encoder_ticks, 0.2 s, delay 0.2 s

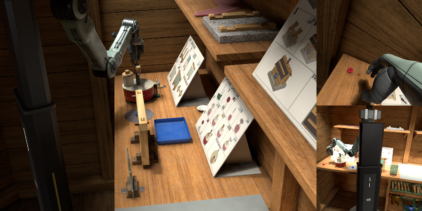R joints -42 28 88 5 -81 -7, 544 467 176, -3 -2 -100, 64 77 -4, 53, tips 19 20 149, 31 92 150, 8 92 150, -13 48 80. Torso joints 761. Base. Camera -329 -1539 954, 40 80 -44, 88 -47 -4
1570,2366,3050,2105,1121,1964,53,19,20,149,31,92,150,8,92,150,-13,48,80,761,0,0,2048

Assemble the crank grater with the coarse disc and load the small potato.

1506,2419,2800,2057,1344,2035,53,19,20,149,31,92,150,8,92,150,-13,48,80,761,0,0,2048
